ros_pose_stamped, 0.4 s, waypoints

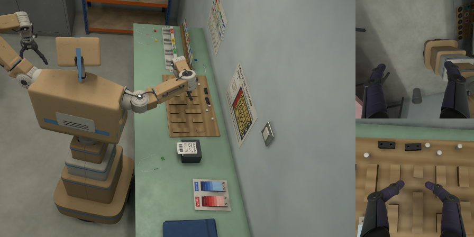R 435 -547 79, 13 -46 -88, -96 -27 0, 45, tips 0 -31 146, 0 31 146. L 290 413 234, 0 0 -100, 0 -100 0, 126, tips 0 75 146, 0 -74 147. Base. Camera -915 -456 1528, 62 -2 -79, 16 -98 15
right_pose: {position: {x: 0.4349, y: -0.5468, z: 0.0790}, orientation: {x: 0.771, y: -0.588, z: 0.197, w: 0.148}}
right_gripper: {position: 0.0453}
right_thumb: {thumb_x: 0.0000, thumb_y: -0.0312, thumb_z: 0.1459}
right_index: {index_x: 0.0000, index_y: 0.0308, index_z: 0.1462}
left_pose: {position: {x: 0.2898, y: 0.4135, z: 0.2343}, orientation: {x: -1.000, y: 0.000, z: 0.001, w: 0.000}}
left_gripper: {position: 0.1261}
left_thumb: {thumb_x: 0.0000, thumb_y: 0.0746, thumb_z: 0.1460}
left_index: {index_x: 0.0000, index_y: -0.0741, index_z: 0.1465}
base: {forward: 0.0000, left: 0.0000, turn_left: 0.000}

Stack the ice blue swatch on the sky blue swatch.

right_pose: {position: {x: 0.5235, y: -0.4127, z: 0.0630}, orientation: {x: 0.773, y: -0.581, z: 0.205, w: 0.153}}
right_gripper: {position: 0.0461}
right_thumb: {thumb_x: 0.0000, thumb_y: -0.0313, thumb_z: 0.1459}
right_index: {index_x: 0.0000, index_y: 0.0308, index_z: 0.1461}
left_pose: {position: {x: 0.2897, y: 0.4142, z: 0.2341}, orientation: {x: -1.000, y: 0.000, z: 0.000, w: 0.000}}
